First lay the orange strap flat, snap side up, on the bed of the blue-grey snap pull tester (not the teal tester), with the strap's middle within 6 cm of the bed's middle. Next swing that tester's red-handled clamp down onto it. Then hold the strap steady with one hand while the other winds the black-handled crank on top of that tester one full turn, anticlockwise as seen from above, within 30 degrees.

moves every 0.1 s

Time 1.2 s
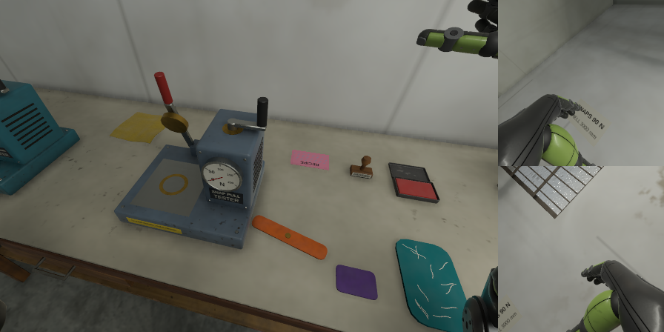C545 R561515327435485574574466558096t515488623i521606624m504606625r487607622l472604602e595605267 L432473333548484586583540462096t515512623i521394624m504394625r487393622l472396602e389554296

R501499498 L501499498
Lm500502500
Li498500500m500519499r500511501l500502501
Li496500500m500544485r500542494l502524507
Li495500500m502555462r502564467l506554496
Lm502542456r503552448l507562468
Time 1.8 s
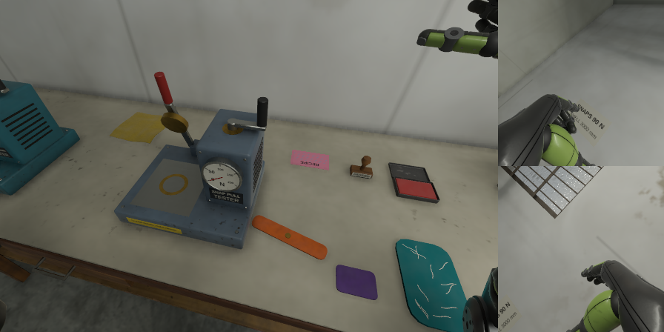C545 R561515327435485574574466558096t515488623i521606624m504606625r487607622l472604602e595605267 L432473333548484586583540462081t515512623i517394624m504438610r488436614l474422609e389554296

Li498500500m502519468r502525456l504538454
Ll502512462
Lm500501494r500500495l500500484
Lt500499500i500501500m500500496r500499495l501500494
L505501499499501502500t500489501i500511501
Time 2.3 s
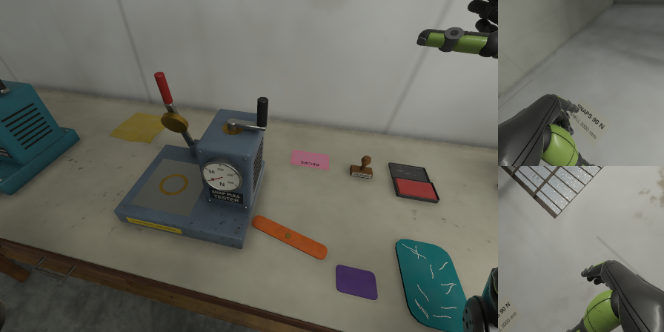C545 R561515327435485574574466558096t515488623i521606624m504606625r487607622l472604602e595605267 L432474333548484586583541462070t515511623i516396624m506457576r490460568l479461560e389554296

L511505500498502504500t500486501i500512501m500500498
L520511502497503506500t500486499i499515495
L529518504494505509500t500489493i500514488
L536523505493506512500t500488486i500512485
R501499499 L540526504492507514500t501489492i500502501r500500499
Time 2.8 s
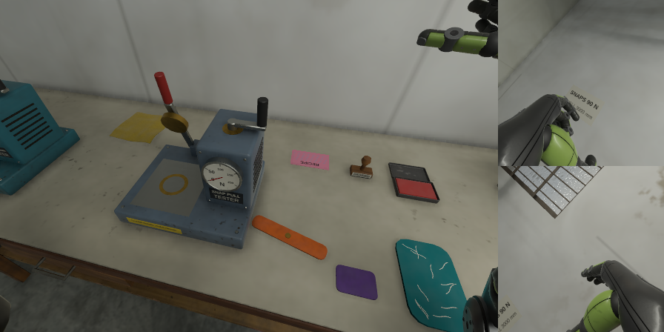C545 R561515327435485574574466558096t515488623i521606624m504606625r487607622l472604602e595605267 L447484336556501583572549451036t515489615i516420612m506457574r490460567l479461559e391555298

L541528505492507515500t500488496i501509499m500500497r500500497l500499498
L540529504492507514500t500498495i500501496m501500500r500500499l500500501e509498510
L541531504491508514500t500496496i501506495m500500499l500499500e509499510
L540530503492508514500t501490495i501509497m500500498r500499498l500500498
L539530503492508514500t500502501i500499500m500500501r500500501l500500501
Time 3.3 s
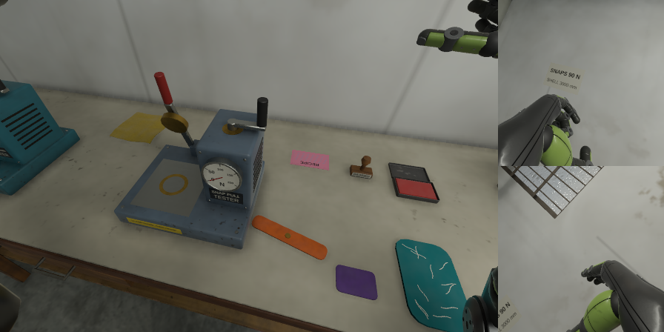C545 R561515327435485574574466558096t515488623i521606624m504606625r487607622l472604602e595605267 L469502339563530572549556433020t516477609i516429612m506457572r490460564l479460558e397555304

L539532502492508515500t500498501i500503498m500500499r500500499l500500499
L538533501492508514500t500508498i499492497m500500502r500500502l500500502
L537533500492508514500t500505498
L536534498492508514500m500500502
L536536496493508514500i500498500
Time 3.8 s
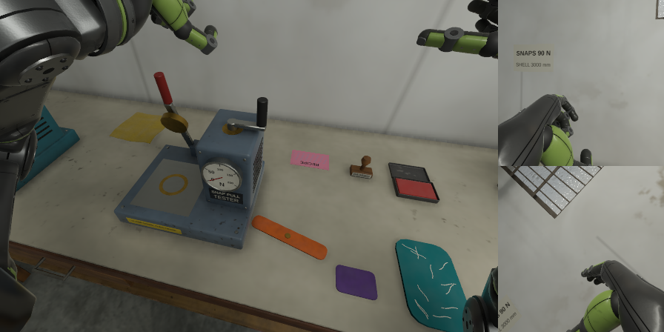C545 R561515327435485574574466558096t515488623i521606624m504606625r487607622l472604602e595605267 L489523339561557555523554419031t516485609i516421608m506457574r490460566l478461560e408556312

L535537495494508513500t500501500e518505510
L534537494494507513500e519503510
L532538492494507513500
L531539492494507512500
L531539491494507512500
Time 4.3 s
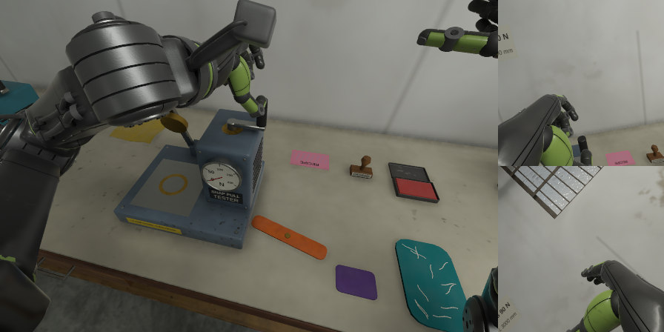C545 R561515327435485574574466558096t515488623i521606624m504606625r487607622l472604602e594605267 L507546335552576539498547412032t516485608i516421609m506457574r490460566l478461560e419559318

L530540490494507512500
L528541490494507512500
L527542490494507512500
L525542490494507512500e519510504
L523543491494507512500
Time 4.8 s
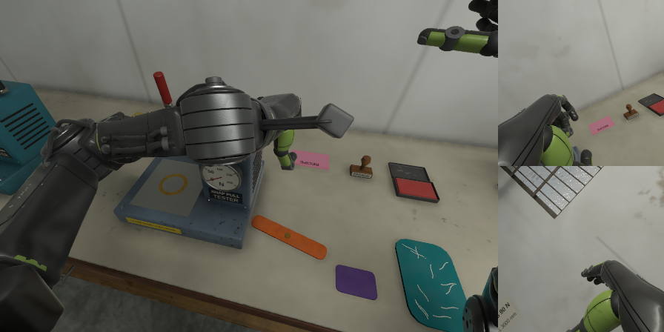C545 R561515327435485574574466558096t515488623i521606624m504606625r487607622l472604602e594604267 L522570329536590523476533409032t516485608i516421609m506457574r490460566l478461560e432565321

L520546491494507511500
L516547492494506510500
L511548494494506510500
L506550496494506510500e501516496
L502550497494506509500
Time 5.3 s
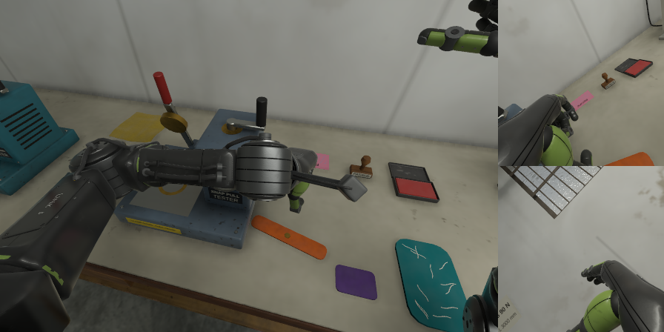C545 R561515327435485574574466558096t515488623i521606624m504606625r487607622l472604602e594605267 L528598326519598508460515409032t516485608i516421609m506457574r490460566l478461560e438575320

L498550499494505508500
L496548501494505507500
L495542503495505505500
L494533503496503504500
L495523501497502503500e495505497
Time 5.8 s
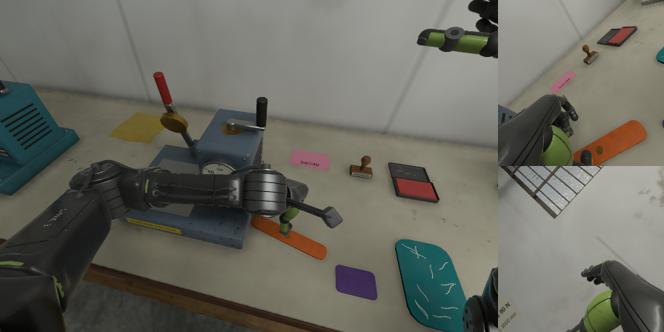C545 R561515327435485574574466558096t515488623i521606624m504606625r487607622l472604602e594605267 L526621326508600497452501412032t516485608i516421609m506457574r490460566l478461560e434584316

L498512500498501501500
L499503500
hold
hold
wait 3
L499498499
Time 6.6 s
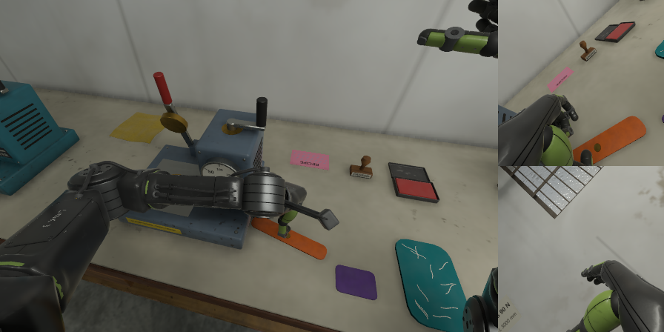C545 R561515327435485574574466558096t515488623i521606624m504606625r487607622l472604602e594605267 L526623326508600496452500412032t516485608i516421609m506457574r490460566l478461560e434585316

hold
hold
L499500499
L499507496
L498516493
L498525492
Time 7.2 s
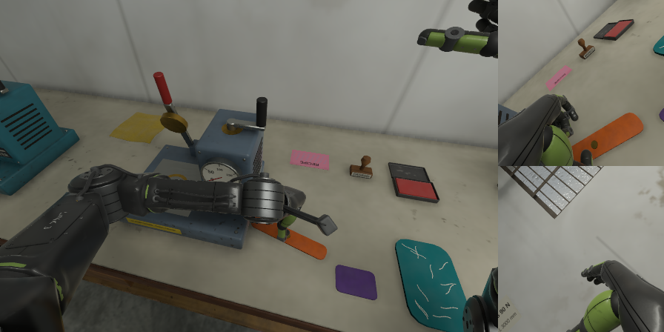C545 R561515327435485574574466558096t515488623i521606624m504606625r487607622l472604602e594605267 L525626325508600496452500412032t516485608i516421609m506457574r490460566l478461560e433587315

L498530494
L499527496
L499518498
L500508499
hold
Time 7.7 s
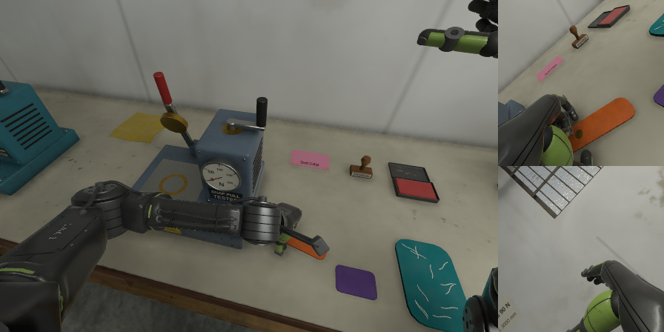C545 R561515327435485574574466558096t515488623i521606624m504606625r487607622l472604602e594605267 L525639323508600496452500412032t516485608i516421609m506457574r490460566l478461560e432593312

hold
hold
Lt500496498i500505499
hold
hold
L499499499t501495499i501505499
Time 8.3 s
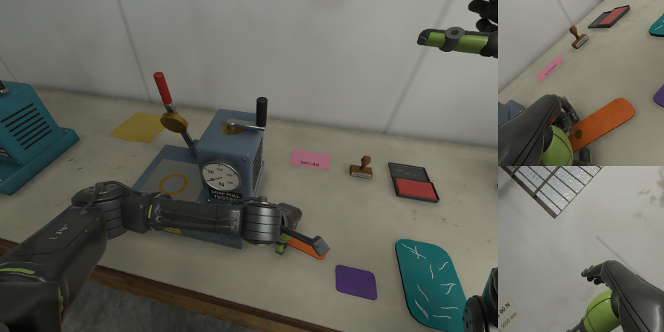C545 R561515327435485574574466558096t515488623i521606624m504606625r487607622l472604602e594605267 L525639323508600496452500412026t516482607i516425608m506457574r490460566l478461560e432593312

Li501505500
Li501505500
Lt500498500i500505500
Li500505500
Lt500497500i500505500
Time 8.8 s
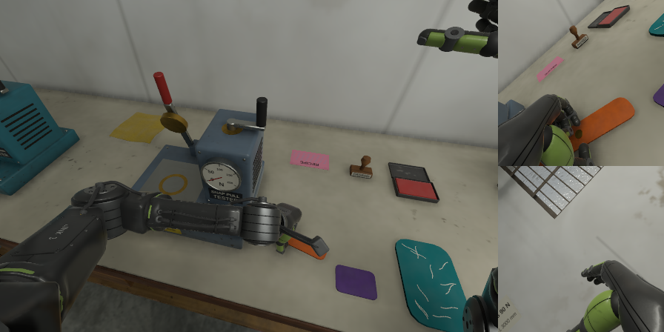C545 R561515327435485574574466558096t515488623i521606624m504606625r487607622l472604602e594605267 L525639323508600496452500412017t517477606i517434608m506457574r490460566l478461560e432593311

Lt501496500i501505500
Lt501496500i501505500
Lt501496500i501505500
Lt500496500i500505500
Lt500496500i500505500
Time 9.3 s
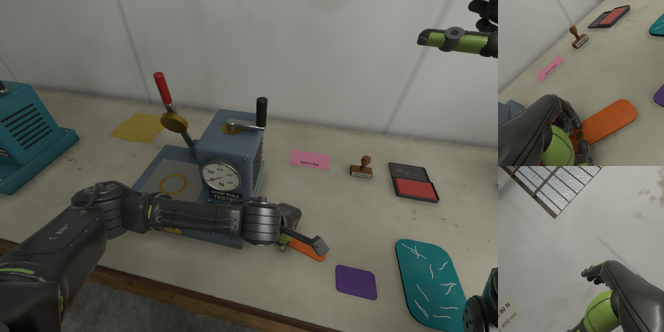C545 R561515327435485574574466558096t515488623i521606624m504606625r487607622l472604602e594605267 L525639323508600496452500412007t518471606i518441608m506457574r490460566l478461560e432593311

Lt500496500i500505500
Lt500496500i501505500
Li500503500
Lt500498499i500503498m500500499
Lt501496497i501505496m500500497r500500497l501500498
Lt501494496i502508495
Lm500500497r500500497l501499497
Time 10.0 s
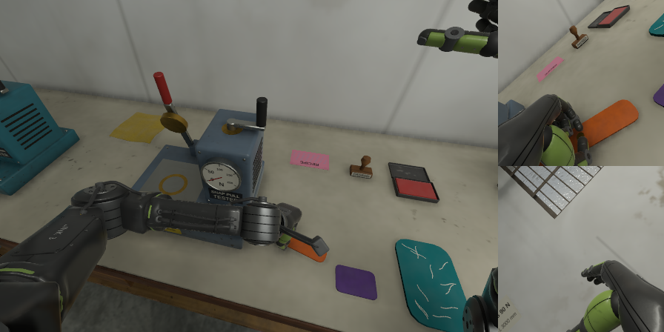C545 R561515327435485574574466558096t515488623i521606624m504606625r487607622l472604602e594605267 L525639323508600496452500412003t518467607i519443609m506457572r490460564l479461558e432593312

Lm500500497r500500497
Li501508495m500500497r500500497l501500498
Lm500500497r500500497l500500498
hold
Lt500497499i501504498r500500499
Lt501500500i501500500m500500501r500500501l500500501
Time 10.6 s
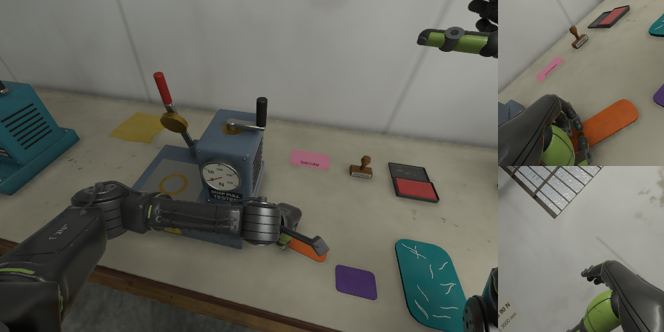C545 R561515327435485574574466558096t515488623i521606624m504606625r487607622l472604602e594605267 L525639323508600496452500412003t518467607i519443609m506457568r490460560l479460555e432593312

L499498498t500503501i500498500m500500502
Lt500505501i500495500
L499498498500501500500t499510499i499488499m500500502r500500502l501500501
Lt497515503i497479501m500500503l501501502
L500498499t498512501m500500504r500500502l501501503
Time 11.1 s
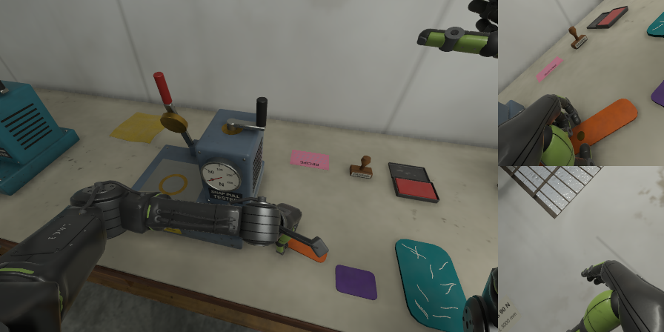C545 R561515327435485574574466558096t515488623i521606624m504606625r487607622l472604602e594605267 L525638323508600496451500413024t517480609i517426609m506457571r490460563l479460557e432593312

L500498499t498509501r500500502e501496502
L500498498i499497500r500500502l500500502
L499498498m500500501r500500502
Ll500500501
L499498499
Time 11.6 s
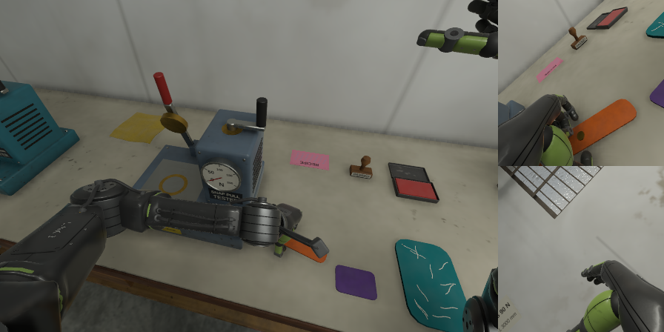C545 R561515327435485574574466558096t515488623i521606624m504606625r487607622l472604602e594605267 L525638322508600496451500413033t516486609i516420610m506457574r490460565l479461559e432592312

hold
L499499499
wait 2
L500501499
L500503499
L500504499
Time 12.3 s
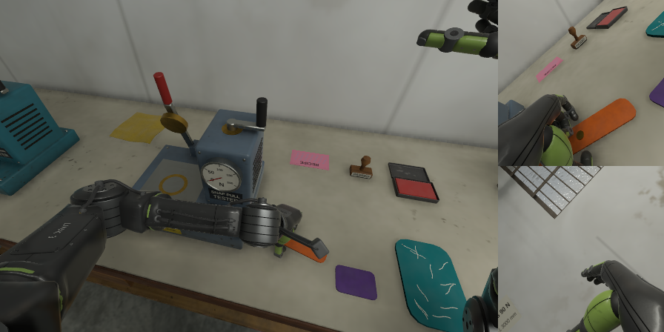C545 R561515327435485574574466558096t515488623i521606624m504606625r487607622l472604602e594605267 L525639322508600496451500413033t516486609i516420610m506457574r490460566l479461560e432592312

L499504499
hold
Lt500500501
hold
Li499500500
Lt501496499i501505498
Lt501495498
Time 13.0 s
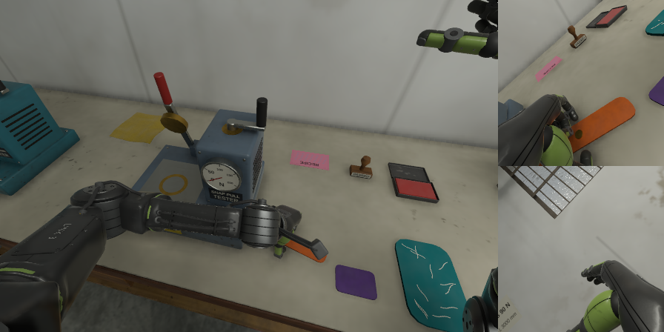C545 R561515327435485574574466558096t515488623i521606624m504606625r487607622l472604602e594605267 L525639322508600495451500413032t516485608i516421609m506457574r490460566l479461560e432593312

hold
Lt500496499i500505499
Lt500496500i500505500
Li500505500
Lt501497500i501505500
Lt500501500i500502500
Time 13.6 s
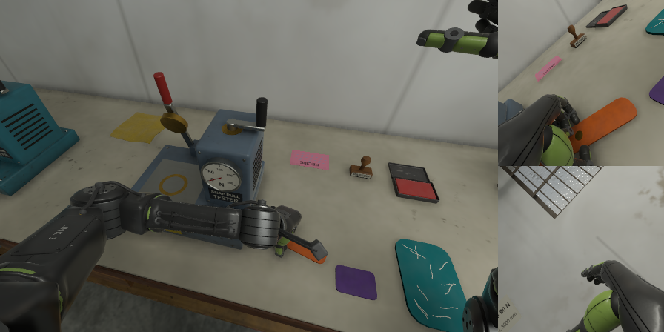C545 R561515327435485574574466558096t515488623i521606624m504606625r487607622l472604602e594605267 L525640322508600496451500413022t516479607i517429608m506457574r490460566l479461560e432593311

Lt500498499i501504498m500500498r500500499l500500498
Lm500500497r500500497
Lt500495499i500504499m500500497l500500497
Li500506499m500500497r500500497
Lt500495498i501507498m500500497r500500497l501499498
Lt500494498m500500497r500500497l501499498
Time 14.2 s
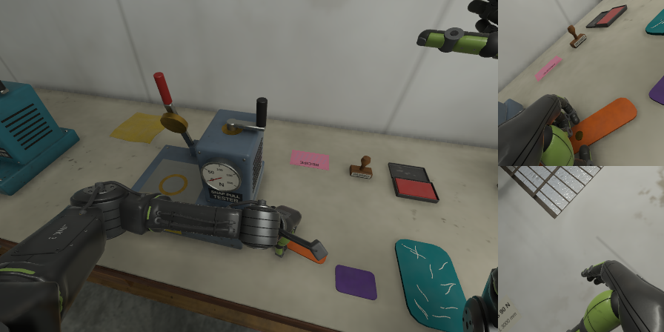C545 R561515327435485574574466558096t515488623i521606624m504606625r487607622l472604602e594605267 L525640322508600496451500413022t516479607i517429608m506457570r490460562l479461556e432593312

hold
L500499499t500493497i501508497m500500497r500499497l500500498
L500495499
L500490499t500493498m500500497l500500498
L500486499m500499497r499499498l500499498
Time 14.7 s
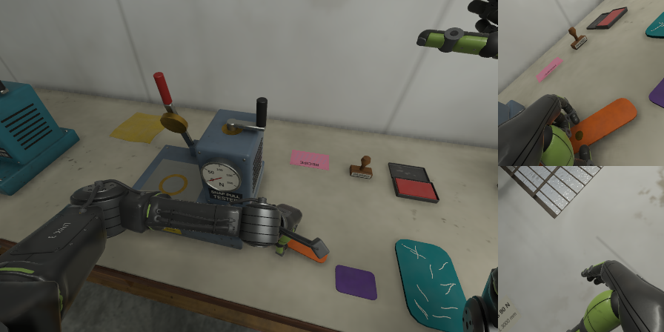C545 R561515327435485574574466558096t515488623i521606624m504606625r487607622l472604602e594605267 L525637322508600495451500413022t516479607i517429608m506457565r491459558l479460553e432592312

L499485498500501500500
L500483492500504500500
L501480485500508500500m500499499r500499499l500499499
L500476476500513500500
L497473471500516500500e495483507
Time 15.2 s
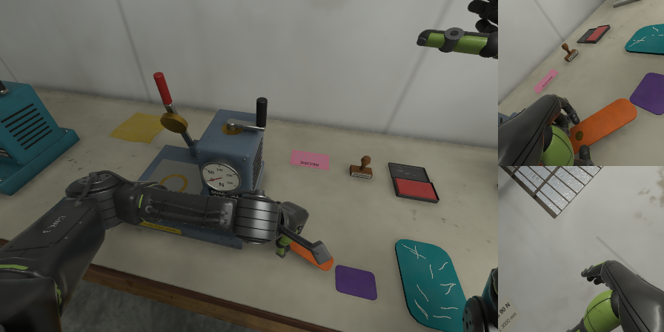C545 R561515327435485574574466558096t515488623i521606624m504606625r487607622l472604602e594605267 L525627314507600494438500421022t516479607i517429608m506455563r490458556l478458551e431588314

L489473471500518500500
L479475474500518501500
L467481479500518500500
L457487485500518500500
L450493493499517500500
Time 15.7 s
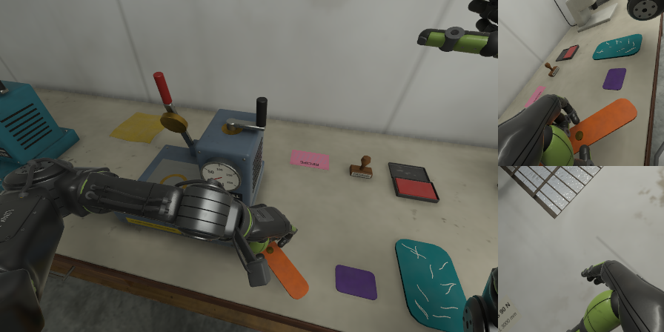C545 R561515327435485574574466558096t515488623i521606624m504606625r487607622l472604602e594605267 L509616303505600493415500447022t516479607i517429608m506455563r490458556l478458551e414578312

L447497501499515500500
L446500507500511500500
L447500510
L448498512499498501500
L448497514499493501500
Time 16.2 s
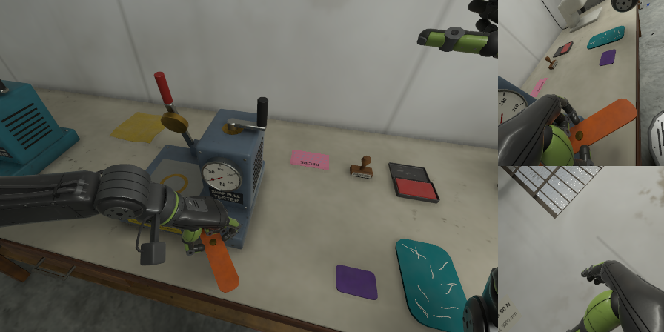C545 R561515327435485574574465558096t515488623i521606624m504606625r487607622l472604602e595605267 L480616307504600492411500455022t516479607i517429608m506455563r490458556l478458551e384565288

L451498515500487500500
L453498517500483500500
L458498523500482500500
L463499529500482500500
L468499533500482501500
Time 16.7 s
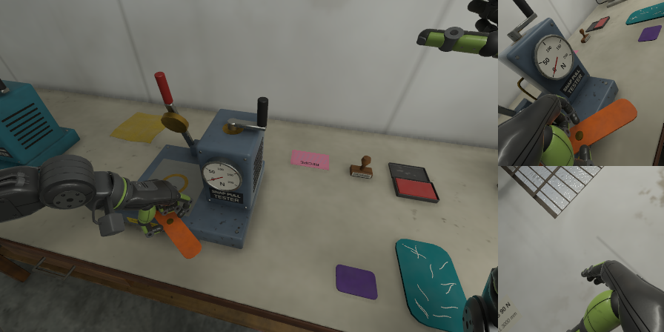C545 R561515327435485574574465558096t515488623i521606624m504606625r487607622l472604602e595605268 L456615320507600494429500429022t516479607i517429608m506455563r490458556l478458551e373555266

L470499536500482501500
L474499538500482500500
L479500539500481500500
L486501540500481500500
L493503541501482501500
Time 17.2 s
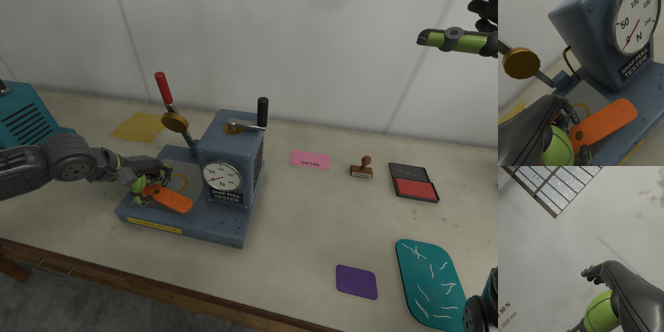C545 R561515327435485574574466558096t515488623i521606624m504606625r487607622l472604602e595605268 L444616342508600496459499409022t516479607i517429608m506455563r490458556l478458551e374556269

L500504537501485501500
L504504531501487500500e512508526
L505503523501490500500
L505500515501494501500
L503500505
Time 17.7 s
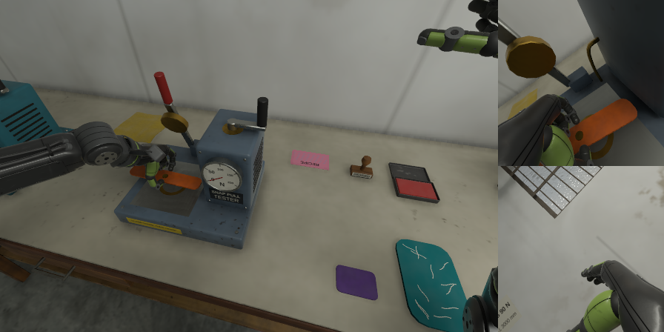C545 R561515327435485574574466558096t515488623i521606624m504606625r487607622l472604602e595605267 L445619356508600497476499403022t516479607i517429608m506455563r490458556l478458551e379561281

L501499500501499500500
hold
hold
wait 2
L502499499
hold
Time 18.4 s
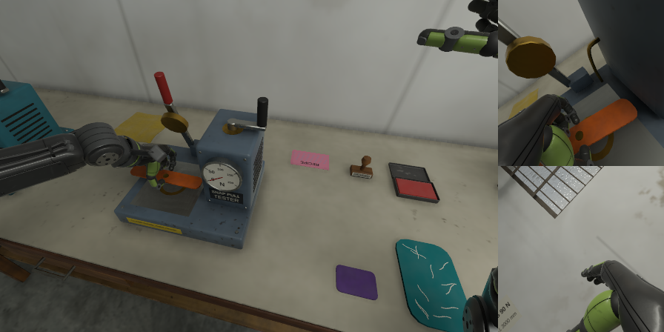C545 R561515327435485574574466558096t515488623i521606624m504606625r487607622l472604602e595605267 L445619356509600498477500403022t516479607i517429608m506455563r490458556l478458551e379561281

hold
hold
L501503499
L501508499
L501513500
L501514500
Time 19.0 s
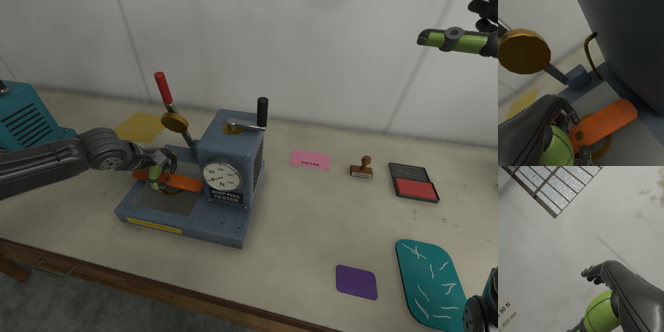C545 R561515327435485574574466558096t515488623i521606624m504606625r487607622l472604602e595605267 L445623356509600498477500403022t516479607i517429608m506455563r490458556l478458551e380562282

L501512500
L500508499
L500504499
hold
hold
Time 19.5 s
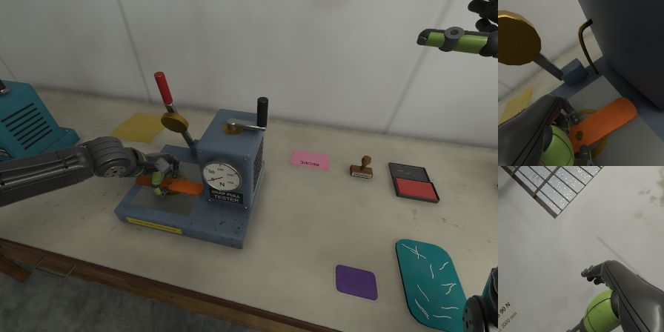C545 R561515327435485574574466558096t515488623i521606624m504606625r487607622l472604602e595605267 L445627357509600498477500403022t516479607i517429608m506455563r490458556l478458551e380564282

L501500499
L501502499
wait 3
Lt500496499i501504499
Lt500499500i500501500
Lt500502500i500498500
Lt499505500i499496500
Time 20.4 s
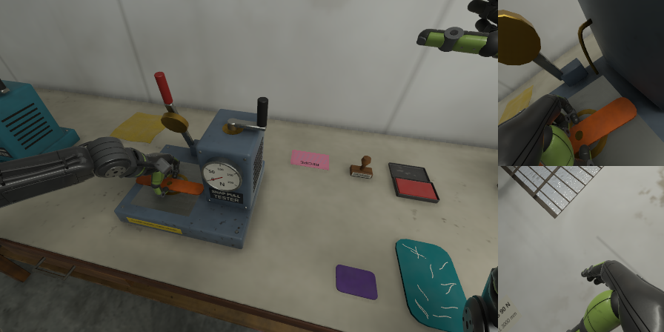C545 R561515327435485574574466558096t515488623i521606624m504606625r487607622l472604602e595605268 L445627357509600498477500403023t516479607i517429608m506455563r490458556l478458551e380564283

Lt499508503i499491502m500501503r500501502l500501501
L500501498t499509504i499492502m500501506r500503503l501502505
Lt499508503i499493501r500501506l500501503
L500503497t499508503i499495500m500500506r500501504l501502504
Li499499500m500500506r500500503l501502503
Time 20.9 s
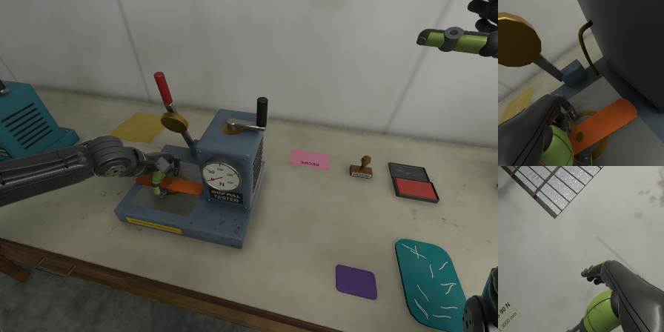C545 R561515327435485574574466558096t515488623i521606624m504606625r487607622l472604602e595605268 L445627357509600499477501403033t515485608i515418609m506456569r490460561l478460555e380564283

Lt499507503i500502500r500500502
L499501497t500507503r500500502l500500502
L499496497m500500501r500500502
L500490497r500500502l500500501
L501482498r500500502l500500502
